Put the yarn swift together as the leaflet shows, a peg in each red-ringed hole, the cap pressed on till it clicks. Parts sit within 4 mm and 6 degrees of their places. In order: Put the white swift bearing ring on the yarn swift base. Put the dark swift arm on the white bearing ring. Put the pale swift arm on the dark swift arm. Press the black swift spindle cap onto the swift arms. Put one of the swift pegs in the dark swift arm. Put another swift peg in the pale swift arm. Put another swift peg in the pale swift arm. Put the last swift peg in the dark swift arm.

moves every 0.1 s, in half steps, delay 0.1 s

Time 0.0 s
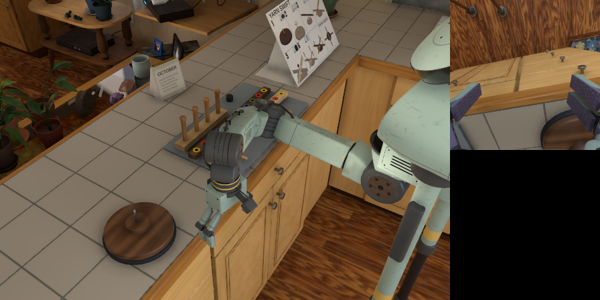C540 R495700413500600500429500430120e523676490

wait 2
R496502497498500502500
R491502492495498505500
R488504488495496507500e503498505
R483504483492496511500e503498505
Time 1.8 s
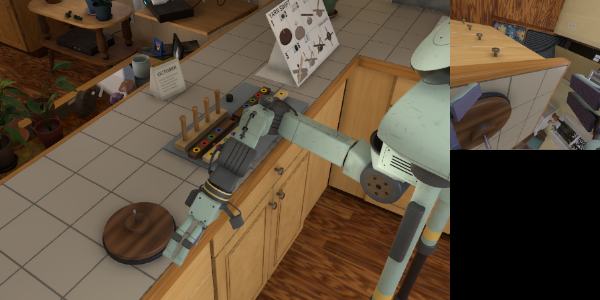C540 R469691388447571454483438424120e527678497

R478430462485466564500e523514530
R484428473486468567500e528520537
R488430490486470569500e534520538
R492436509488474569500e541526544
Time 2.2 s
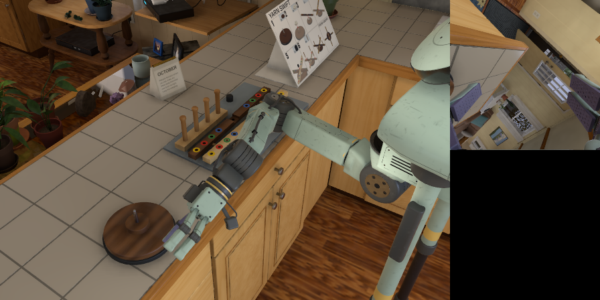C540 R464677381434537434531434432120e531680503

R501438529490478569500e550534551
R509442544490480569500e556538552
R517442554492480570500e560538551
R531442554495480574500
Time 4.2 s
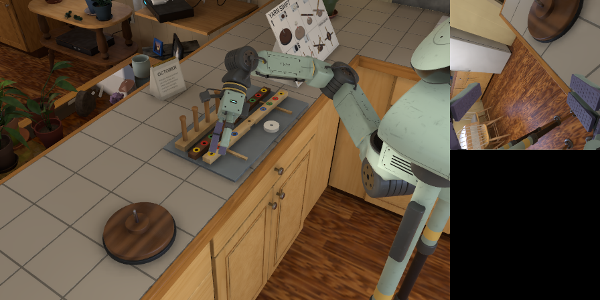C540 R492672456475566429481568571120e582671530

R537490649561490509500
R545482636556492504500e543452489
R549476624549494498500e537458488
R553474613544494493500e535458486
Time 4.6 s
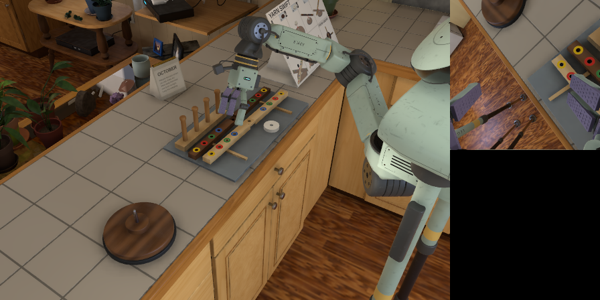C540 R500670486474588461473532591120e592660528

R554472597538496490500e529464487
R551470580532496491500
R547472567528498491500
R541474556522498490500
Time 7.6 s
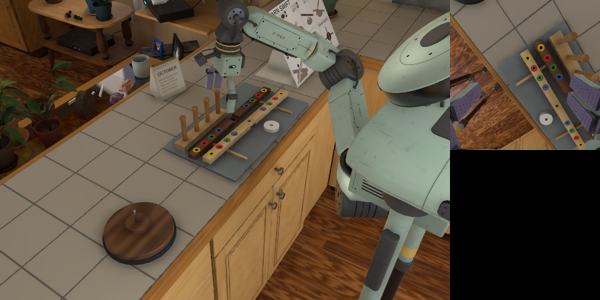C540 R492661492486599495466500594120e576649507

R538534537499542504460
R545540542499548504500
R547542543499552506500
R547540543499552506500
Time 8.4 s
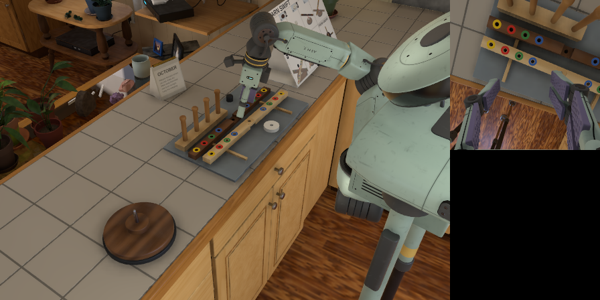C540 R509676508479598507531500595075e603656505

R547542543503552505500
R547542545503552505500
R549544545503552505500
R549542545504552503500
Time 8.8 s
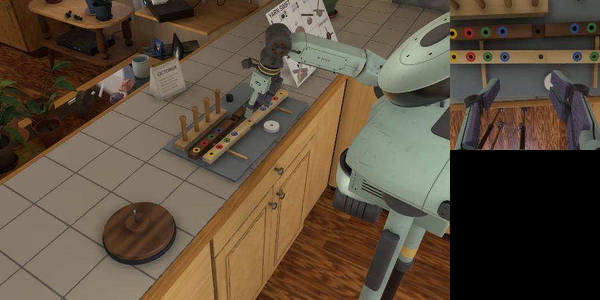C540 R519685518480597516564500577076e616658501

R547542543506550503500
R540536536506542501500
R532534528504534501500
R519536518502522500500
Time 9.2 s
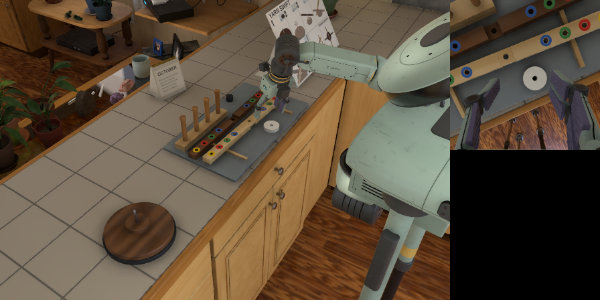C540 R529694527485596525587500549076e624659497

R510538510500512500500
R504528503500504500500
R502514502
hold
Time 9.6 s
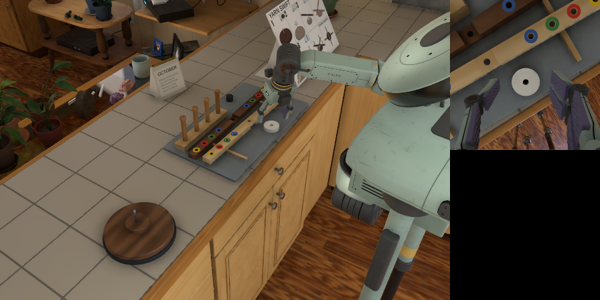C540 R532701529488595527592500539076e626661496

R500502500
hold
hold
R500506500e499510504
R500512502
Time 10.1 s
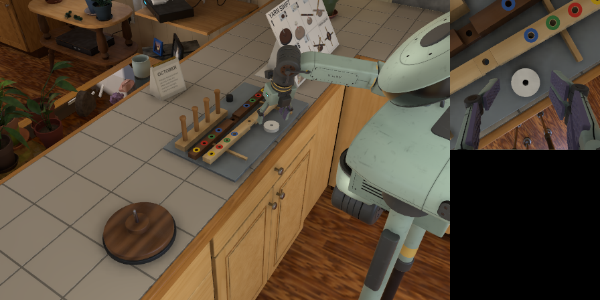C540 R532702529488595528592500540076e626662496

R500524502
R500530500
R500528500
R500518500
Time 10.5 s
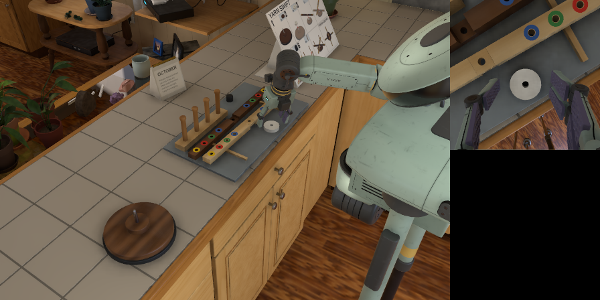C540 R532706530488595527592500540076e627664497

R500508500
hold
hold
R500500500500502500460
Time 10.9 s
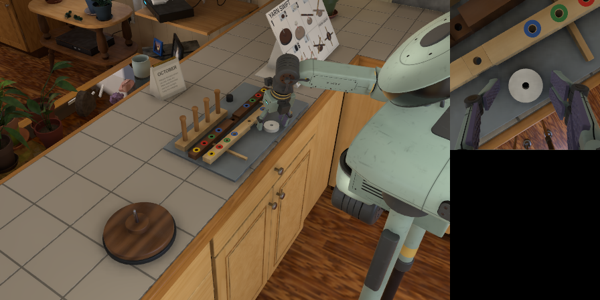C540 R532709530488595528592500540076e627665497

R500500500500502500460
R500500500500500500460
R500500500500498500460
R500500500500500500460
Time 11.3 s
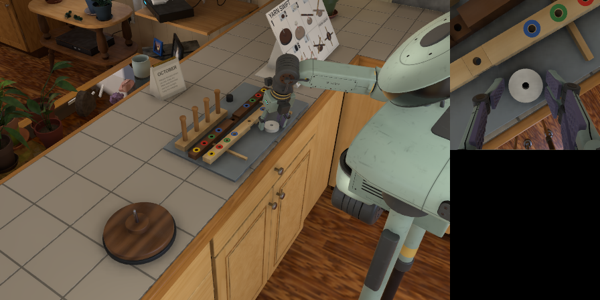C540 R532709530488595528592500539058e627665497

R500500500500500500460
R500500500500500500490
R500500500500500500490
R500500500500500500490
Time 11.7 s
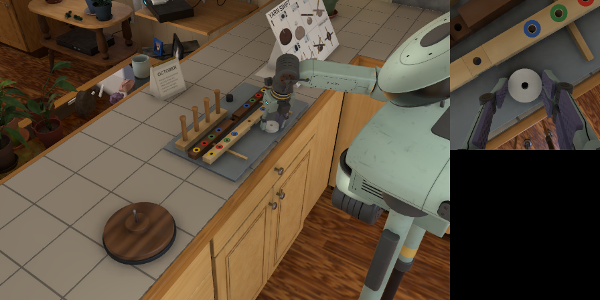C540 R532709530488595528592500539050e627665497

hold
hold
hold
R500484500
R500468500
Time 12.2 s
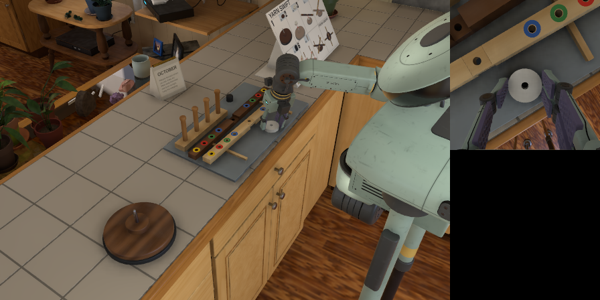C540 R532708530488595528592500539050e627665497

R498460498
R492466490500498500500
R475476467500490500500
R459484444500482500500
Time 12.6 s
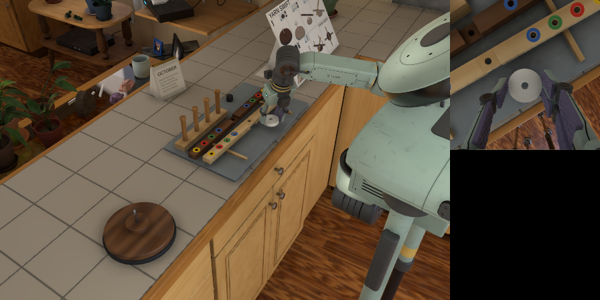C540 R531701528488595528591500540050e626662497

R445486421500474500500
R438484412500472500500
R435484407500470500500
R435484409498470500500
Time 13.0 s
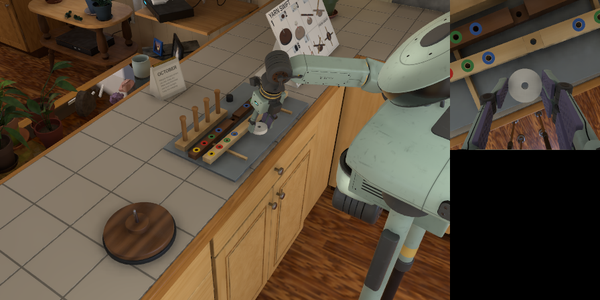C540 R519698512483595526583499556050e619658499

R433484407498470500500
R433484407498470500500
R435484409500470502500
R435482409500470502500e414502528
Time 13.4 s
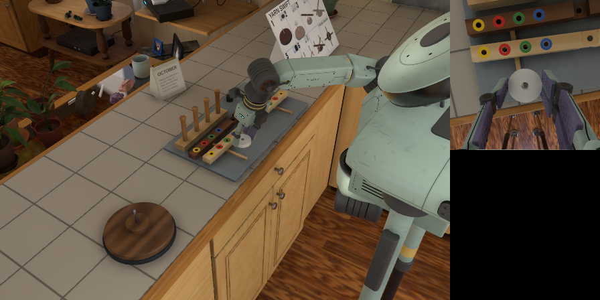C540 R505694492479595521568499573050e605653503

R435482407498470502500e398514529
R433484409498470500500e397502519
R435484409500472500500e400488505
R435482405500472500500e387504507
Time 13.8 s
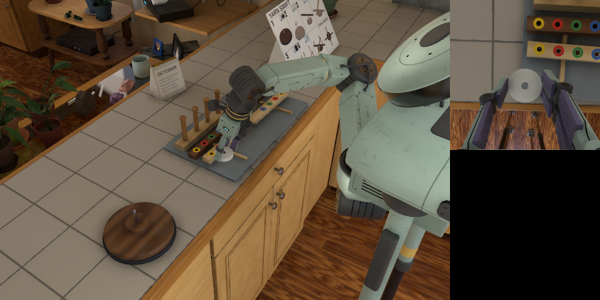C540 R491691473475595516551500586050e586652508

R433484405500470502500e387506498
R435486409500470502500e397494486
R435484409500470502500
R435482407498470500500e393498473
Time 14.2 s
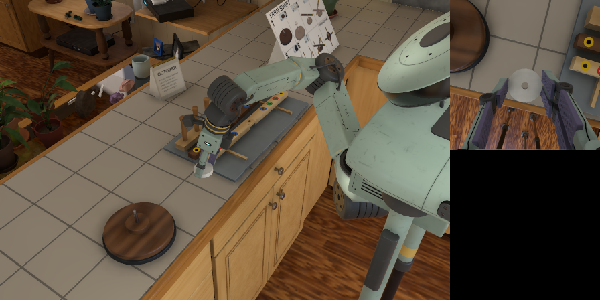C540 R478687453472595510532499595050e563651507

R435482407498470500500e386514468
R435484409500470502500e397508462
R435484409500472502500e409496452
R440484414500474502500e423490450
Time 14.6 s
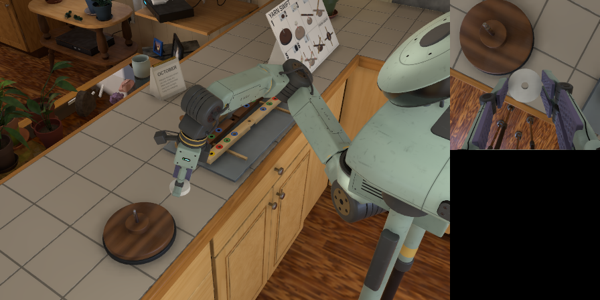C540 R462683431471596503508500600050e535651496

R454490437500480502500
R464496459500486502500
R467508482
R465516494
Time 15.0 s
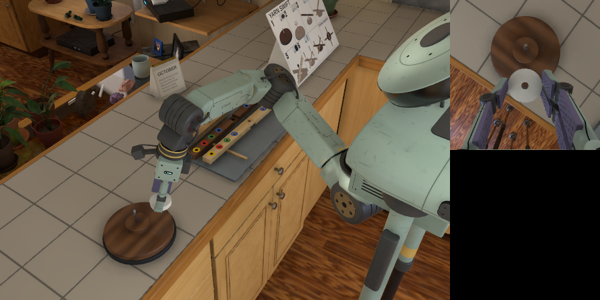C540 R454682422470596499497500600050e527650490

R474514499
R488508500
R496502501
hold
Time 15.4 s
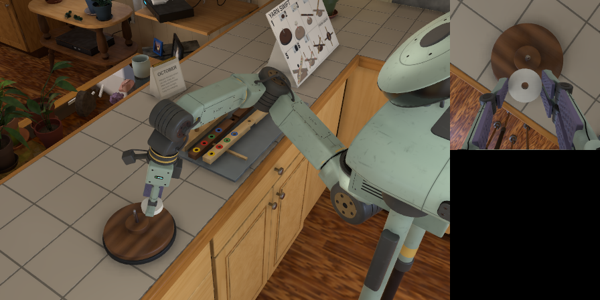C540 R450685421470595499497500600050e524651488

hold
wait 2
R487500502
R471500501
R455500502
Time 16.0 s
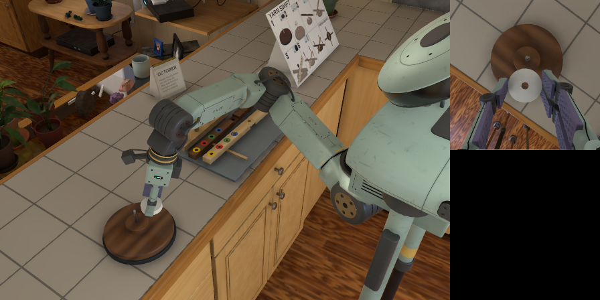C540 R449685422470595499497500600050e523651488

R447502503
R457508503
R475512502
R489516502
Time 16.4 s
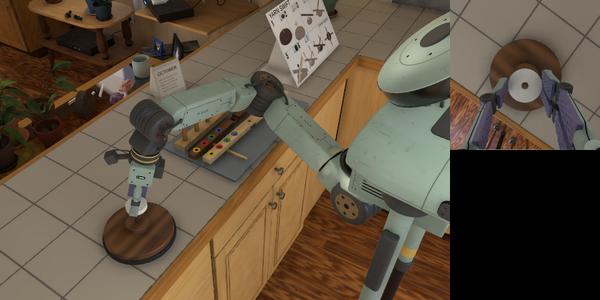C540 R439685422471596499497500600050e518652484

R498518500
R500522500
R500520500
R500514500
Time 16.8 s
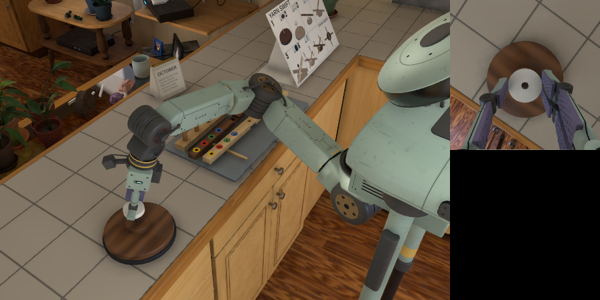C540 R438689422470595499497500600050e518654485

R500510500
hold
hold
hold
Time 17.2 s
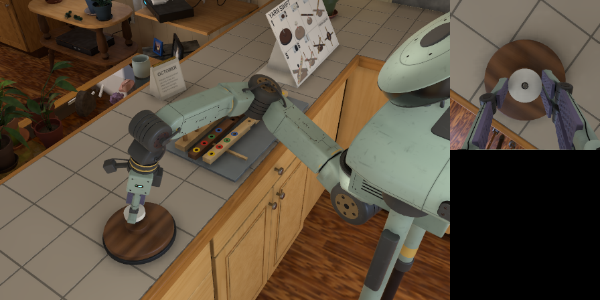C540 R438692422470595499497500600050e518655485

R502510500
R502522500
R500528500
R500528500
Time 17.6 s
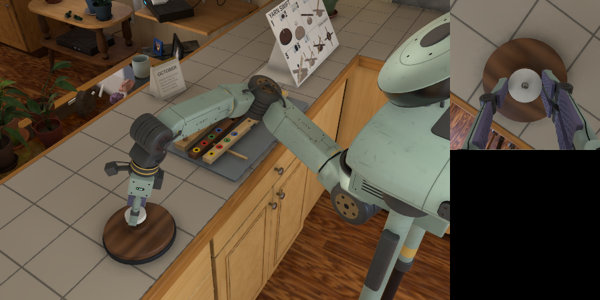C540 R438695422470595499497500600050e518656486

R500520500
R500510500
R500504500
hold
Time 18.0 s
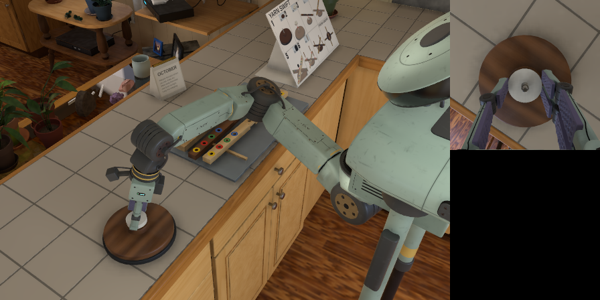C540 R438698422470595499497500600050e518657487

hold
hold
R500500500500498500514
hold
R500500500500500500500
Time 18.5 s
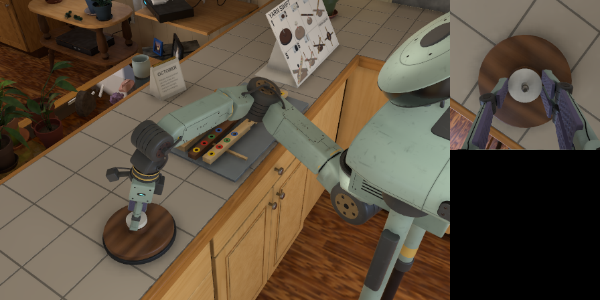C540 R438698422470595499497500600051e518658487

hold
hold
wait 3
R500482500
R502464500500500500492
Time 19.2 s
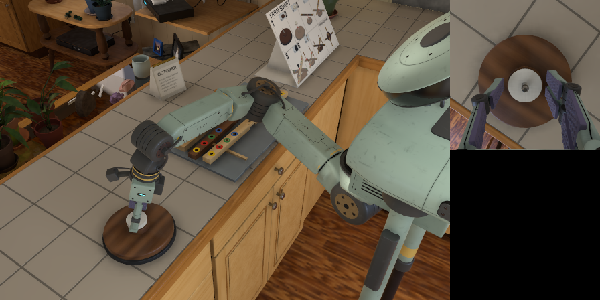C540 R438698422470595499497500600064e518658487

R507452507500498500500
R517454517500496500500
R536470539500490500500e535502532
R555490558500486500500e553518554
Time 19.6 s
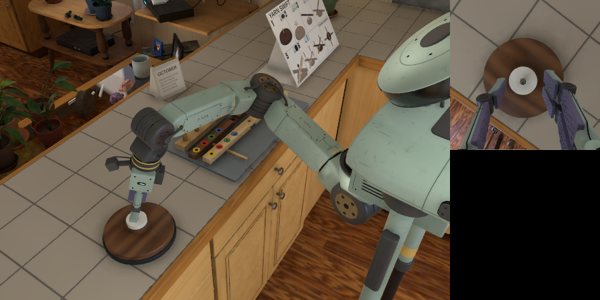C540 R439690424470595499495500600056e520654487

R568502575500482498500
R577506584500480498500
R578506587500478498500
R576508588500478498500
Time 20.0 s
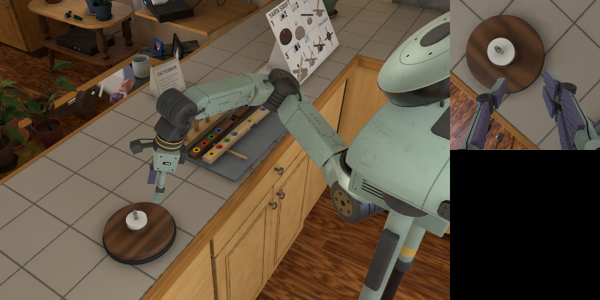C540 R453689438470595495483500599056e534658499

R573508592501478496500
R571508592501480496500e586548541
R569508595500478498500
R567508595500478498500e593530524
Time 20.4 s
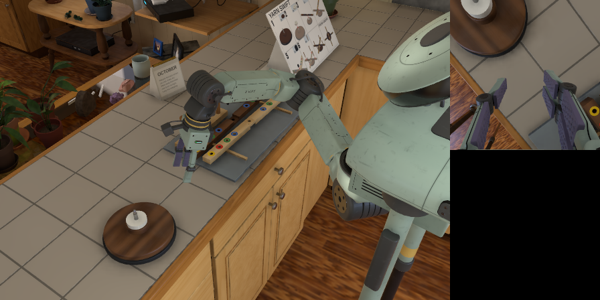C540 R468690457472596491468499595056e553667510

R562506596501478496500e595514517
R560506600501478496500e588510509
R553508601500480498500e583500502
R552508607500480498500e577502499
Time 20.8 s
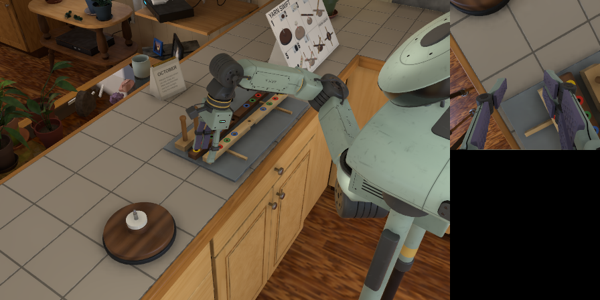C540 R482691477475596487453500588056e573673514

R550506608502478498500e568488494
R545506603502478498500e554490493
R542506607502478498500e546478490
R540506610500478498500e537472488
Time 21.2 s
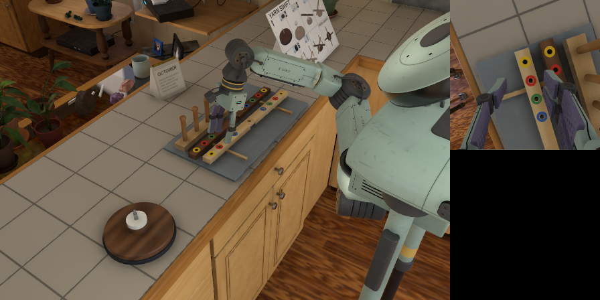C540 R492693499478596484440500580056e588672514

R536506610502480498500e522472490
R533506611502480498500e507474493
R529506613502480498500e495476495
R527506610502480500500e482488501
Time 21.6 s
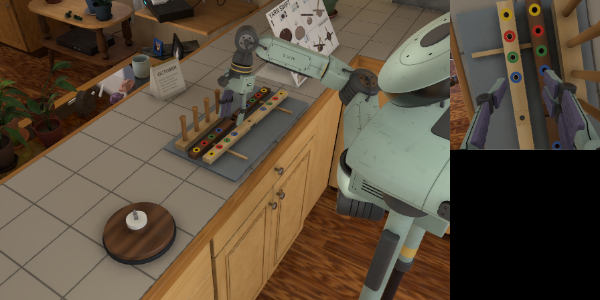C540 R500694523481596480428501570056e593667512

R525508602502480500500e473496503
R521512591502482498500e467486500
R511522563504488499500e478488500
R506528538504494499500
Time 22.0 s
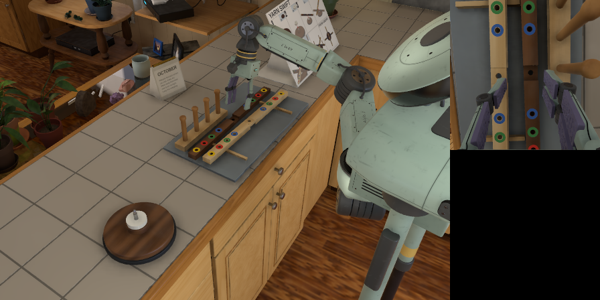C540 R505696544484596477419501559056e588664512

R502526514
R499518504
R498508500
hold
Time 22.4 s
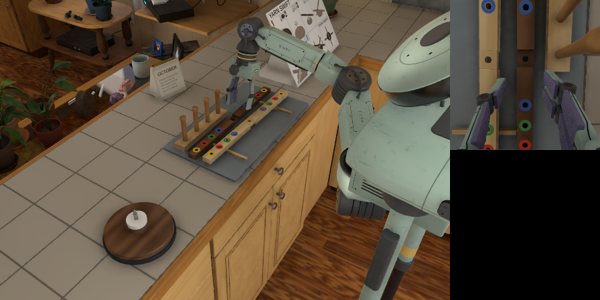C540 R506701549485597478418500557056e587665512

hold
R500506500
R502512502
R502526502
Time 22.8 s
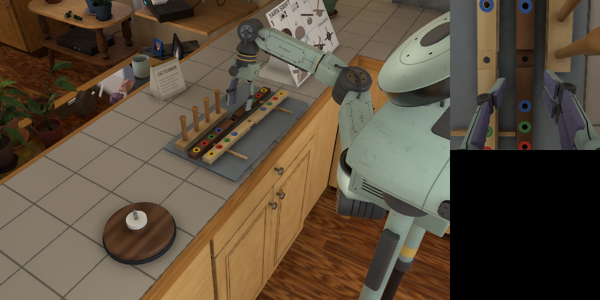C540 R506702549485597479418500557056e587665512

R500534500
R500530500
R500520500
hold
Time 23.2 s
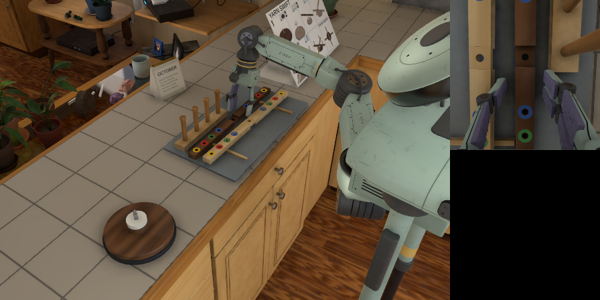C540 R506708549485597479418500557055e588669513

hold
hold
R500502500500500500460
R498502500500500500460
